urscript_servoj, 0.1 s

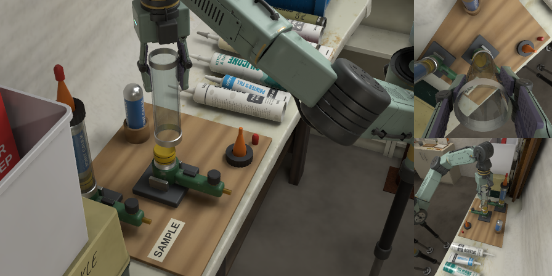R joints -48 122 70 85 -122 -109 -150, 695 -26 269, 0 0 -100, -98 -21 0, 50. Torso joints 618. Base. Camera 700 813 877, -7 -74 -67, -100 9 0
servoj([-0.8455, 2.1278, 1.2245, 1.4814, -2.1345, -1.9102, -2.6222])
rq_move(149)
set_torso([0.618])
set_base([0.000, 0.000, 0.0000])

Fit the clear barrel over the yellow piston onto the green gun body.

servoj([-0.8458, 2.1206, 1.2429, 1.4636, -2.1197, -1.9046, -2.6366])
rq_move(159)
set_base([0.000, 0.000, -0.0004])
